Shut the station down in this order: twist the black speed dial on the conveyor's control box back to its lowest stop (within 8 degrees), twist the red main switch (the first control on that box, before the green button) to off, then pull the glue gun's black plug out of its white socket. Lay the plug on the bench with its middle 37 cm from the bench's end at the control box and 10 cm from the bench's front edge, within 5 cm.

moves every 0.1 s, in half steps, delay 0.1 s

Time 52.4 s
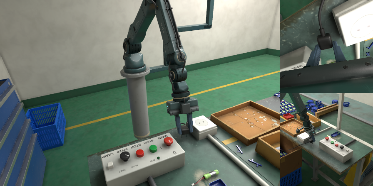C527 R530609381506596471599497513033

R501504475532500506500
R501504475530500505500
R503506475530500505500
R503506475533498504500
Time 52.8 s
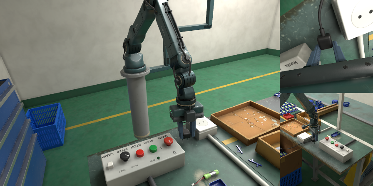C527 R531610376502600492599499512033

R501506475532498506500
R500504477530500505500
R502504484526500506500
R502504488520500503500
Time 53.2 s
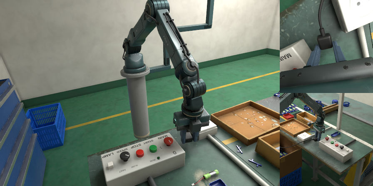C527 R531611371499599513599500513033

R502506494513500501500
R501506496508500501500
hold
hold
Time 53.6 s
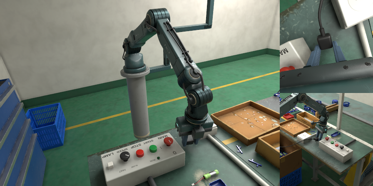C527 R531612369497597523599500513033

hold
hold
hold
hold
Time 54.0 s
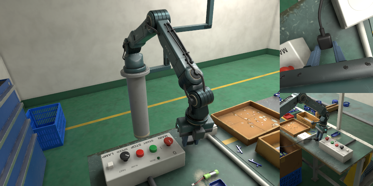C527 R532612369497597524599500513033

hold
hold
hold
hold
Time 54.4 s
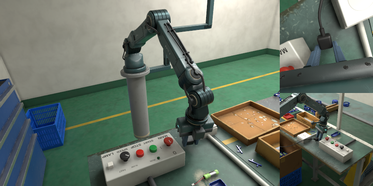C527 R532612369497597524599500513033

hold
hold
R502502501496504499500
R501504503493506497500
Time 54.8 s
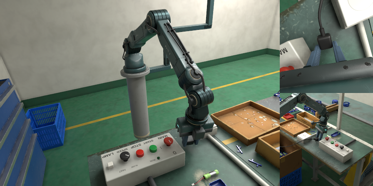C527 R532612369497597524599500513033

R500504504492508499500
R500502504492508499500
hold
R501500503
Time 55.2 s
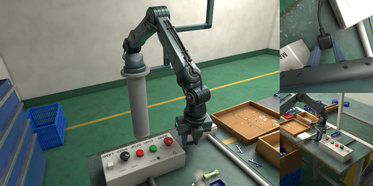C527 R532613370499598519600500508033

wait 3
R500502500
R500504500
hold
hold
R500504500500500500514
R500504500500500500509
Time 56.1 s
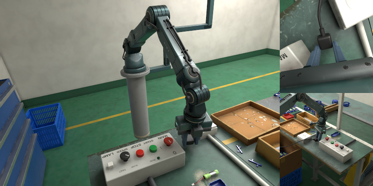C527 R532613370499598518600499508033

hold
hold
hold
hold
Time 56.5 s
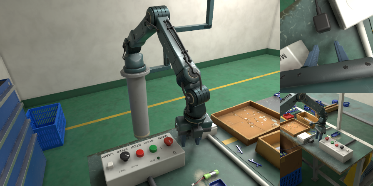C527 R532613370499598518600499508042

hold
hold
hold
hold
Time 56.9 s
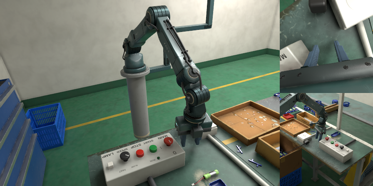C527 R532613370499598518600499508042

hold
hold
hold
hold
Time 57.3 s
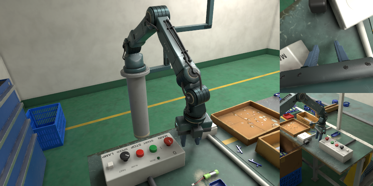C527 R532613370499598518600499508042

hold
hold
hold
hold
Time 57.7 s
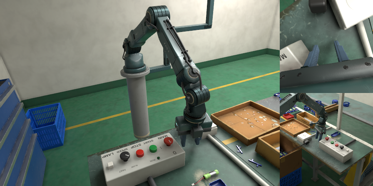C527 R532613370499598518600499508042

hold
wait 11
R499498504492502499500
R499498508485502499497
R499496513477502498500
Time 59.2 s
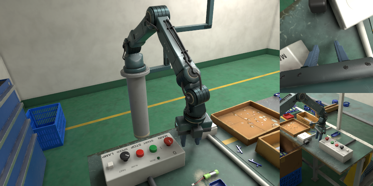C527 R532613370500599517600499507042

R500498517473504498500
R498496523468504499500
R498498527467504498500
R496496526467504498500
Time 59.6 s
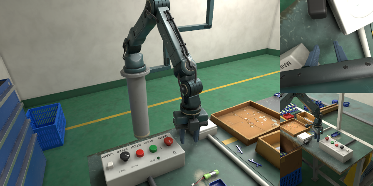C527 R532613373501600503600499505039

R497496525467504498500
R497496525466506500500
R499498525466506500500
R500498523466506500500
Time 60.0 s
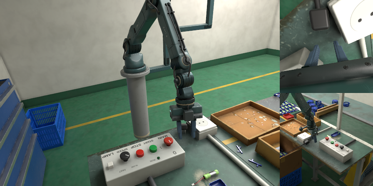C527 R531612379502597477600499502039

R500498523468504499500
R500498522473504498500
R502498518478504500500
R504498512485502501500
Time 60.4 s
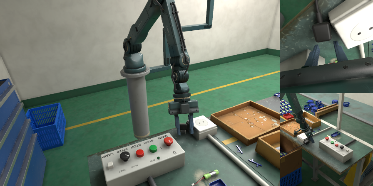C527 R531612383501590457600498499039

R505498508489500500500
hold
hold
hold
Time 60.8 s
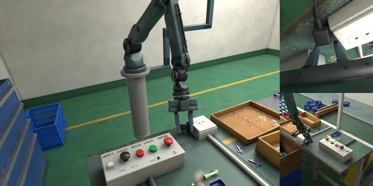C527 R531611385501586450600498499039

R497502507
R495502518
R496502522
R495502519
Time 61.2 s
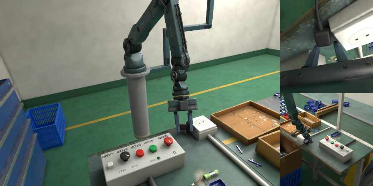C527 R531612387501586450600498499039

R495502513500502500500
R496500511
R497500507
R499500504
